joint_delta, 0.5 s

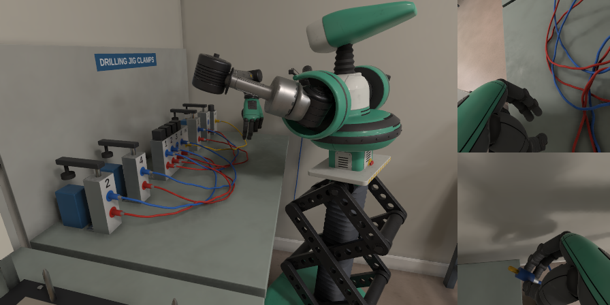R joints 131 91 -115 125 -106 93 -48, 432 -377 1006, 32 38 -87, 0 -92 -40, 8, tips 15 35 124, 23 59 125, 6 58 125, -10 42 56, -22 42 51. L joints 121 43 -104 123 -64 103 35, 343 141 1006, 22 -14 -96, 69 -67 26, 25, tips 15 -27 124, 24 -67 125, 6 -67 125, -10 -40 66, -21 -39 59. Torso joints 247. Base. Camera -299 934 1310, 64 -69 -35, -73 -68 0

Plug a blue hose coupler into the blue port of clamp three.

R500500500501500501501492t503527489i498487495m499488494r500500500l501499500 L500500500500500500500499t500501500i500500499m500500500r500500500l500500500 B511502582
